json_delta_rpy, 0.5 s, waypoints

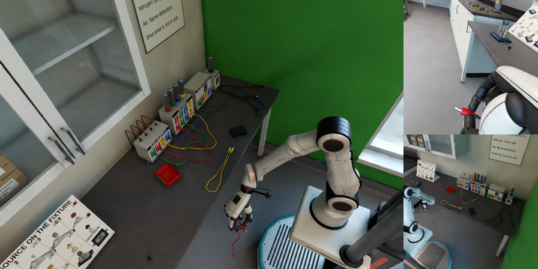R 393 244 858, -32 19 -93, 50 87 0, 0, tips 26 52 154, 26 80 156, 9 64 89, -14 61 80, -31 59 72. Base. Camera 256 697 2049, 39 -55 -73, -86 -51 -7

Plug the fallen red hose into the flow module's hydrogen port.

{"arm": {"position": {"x": 0.1, "y": 0.0, "z": 0.1}, "thumb": {"thumb_x": 1.0, "thumb_y": 15.0, "thumb_z": -7.1}, "index": {"index_x": 2.6, "index_y": -14.0, "index_z": -7.0}, "middle": {"middle_x": 0.0, "middle_y": 0.0, "middle_z": 0.1}, "ring": {"ring_x": -0.1, "ring_y": -0.1, "ring_z": -0.2}, "little": {"little_x": 0.2, "little_y": 0.0, "little_z": -0.4}}}
